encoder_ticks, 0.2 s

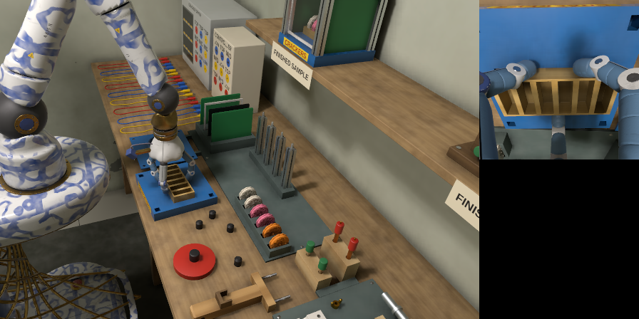R joints -16 23 -29 136 26 25 -97, 374 -56 36, 2 0 -100, 46 89 1, 63, tips 0 -36 145, 28 9 144, -47 26 147. Torso joints 471. Base. Camera 168 -888 737, 36 72 -59, 91 -40 7
1869,2305,1723,3596,2343,2332,945,63,0,-36,145,28,9,144,-47,26,147,471,0,0,2048

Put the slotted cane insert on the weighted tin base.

1858,2294,1710,3593,2327,2346,959,89,0,-53,146,47,24,146,-55,31,147,471,0,0,2048
